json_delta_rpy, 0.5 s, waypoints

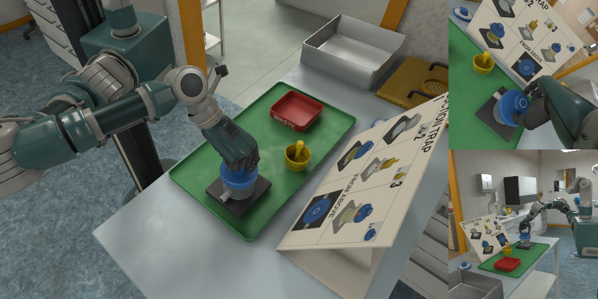R 465 -186 121, 0 1 -100, 100 -8 0, 28, tips 17 18 124, 16 76 126, 6 45 63, -10 41 57, -22 40 52. Camera 630 -552 662, -30 56 -77, 90 44 -4

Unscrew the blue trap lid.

{"arm": {"position": {"x": 0.9, "y": 1.4, "z": -0.2}, "rotation": {"roll": -0.3, "pitch": 0.4, "yaw": -63.3}, "grip": 0.31, "thumb": {"thumb_x": -0.8, "thumb_y": -1.8, "thumb_z": 0.0}, "index": {"index_x": -0.1, "index_y": 1.8, "index_z": 0.0}, "middle": {"middle_x": 0.0, "middle_y": -1.4, "middle_z": 10.3}, "ring": {"ring_x": 0.0, "ring_y": -1.0, "ring_z": 6.4}, "little": {"little_x": 0.8, "little_y": -0.9, "little_z": 5.9}}}
